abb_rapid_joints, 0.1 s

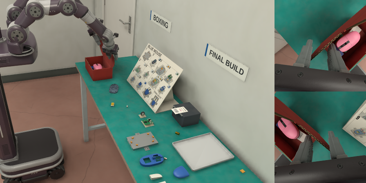R joints 7 40 32 64 51 36 83, 612 -155 981, 34 42 -84, 77 -64 -1, 37. L joints 4 45 19 77 59 31 77, 611 128 979, 36 -42 -83, -76 -65 0, 36. Torso joints 782. Base. Camera 84 -1668 1698, 37 77 -52, 92 -40 6
T_ROB_R: MoveAbsJ [7.1,40.3,31.6,64.5,50.9,36.1,82.6], vmax, fine, tool0;
T_ROB_R: g_MoveTo 37.1;
T_ROB_L: MoveAbsJ [4.0,45.0,19.2,76.7,59.0,31.1,76.6], vmax, fine, tool0;
T_ROB_L: g_MoveTo 36.3;
Set_torso [781.6];
Set_base [0.0,0.0,0.0];

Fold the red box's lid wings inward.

T_ROB_R: MoveAbsJ [6.0,35.5,35.1,68.8,55.7,30.1,83.7], vmax, fine, tool0;
T_ROB_R: g_MoveTo 34.0;
T_ROB_L: MoveAbsJ [2.6,40.5,22.9,80.7,66.2,25.4,75.4], vmax, fine, tool0;
T_ROB_L: g_MoveTo 33.3;
